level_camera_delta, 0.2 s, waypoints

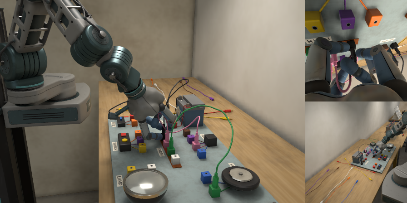R 33 334 755, 46 80 38, 39 -57 72, 0, tips 0 -33 155, 12 0 156, 0 -23 109, -20 0 158. Base. Camera 1247, 0 32 95, 100 -1 0

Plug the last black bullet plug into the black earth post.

R501501500499500501509t500480502i509500500m500500500r493500500 B500500500
